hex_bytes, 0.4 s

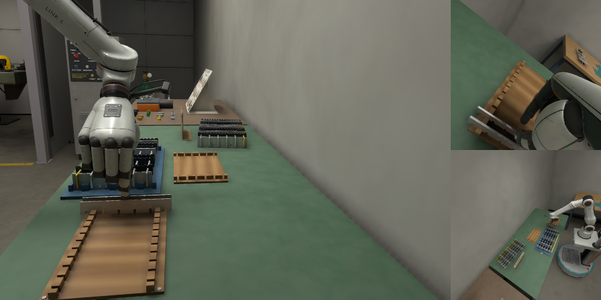R -211 276 683, 0 100 1, 15 1 -99, 1, tips 21 50 176, 22 83 178, 9 62 105, -14 57 94, -30 56 85. Base. Camera 344, 1 26 96, 100 -2 0

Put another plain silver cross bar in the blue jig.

80480881F800800800FD8800800800800800800800800800800800800800800800800800800
